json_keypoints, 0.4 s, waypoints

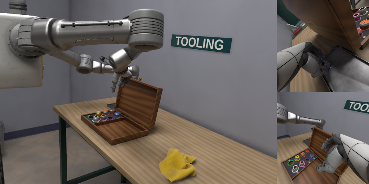R 487 -53 255, -8 42 -90, 85 51 16, 57, tips 13 14 134, 26 88 135, 7 88 136, -11 44 71. L 727 176 40, 0 0 -100, 12 99 0, 21, tips 16 -33 133, 25 -71 135, 7 -69 134, -11 -43 70. Base. Camera 21 -1076 534, 49 84 -26, 87 -49 7
{"right": {"points": [496.7, -103.5, 363.7, 454.2, -72.8, 249.0, 519.8, -33.6, 261.4], "thumb": [12.6, 14.1, 134.1], "index": [25.9, 87.5, 135.1], "middle": [6.6, 87.9, 135.6], "ring": [-10.9, 43.5, 71.0]}, "left": {"points": [727.7, 175.1, 160.4, 729.7, 195.7, 40.5, 724.7, 155.3, 40.4], "thumb": [15.7, -32.7, 133.5], "index": [25.4, -70.6, 135.1], "middle": [6.8, -68.8, 134.3], "ring": [-10.8, -43.5, 69.8]}, "base": [0.0, 0.0, 0.000]}

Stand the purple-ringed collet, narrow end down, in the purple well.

{"right": {"points": [519.5, -81.1, 399.8, 473.9, -14.2, 303.1, 542.3, 16.2, 322.8], "thumb": [12.5, 13.8, 134.1], "index": [25.9, 87.7, 135.2], "middle": [6.5, 87.9, 135.5], "ring": [-10.9, 44.1, 70.8]}, "left": {"points": [727.7, 174.8, 161.1, 728.6, 187.1, 41.2, 725.8, 163.6, 41.1], "thumb": [18.1, -60.6, 122.5], "index": [23.4, -53.4, 129.1], "middle": [6.1, -53.3, 128.3], "ring": [-10.7, -43.5, 65.7]}, "base": [0.0, -0.1, 0.000]}
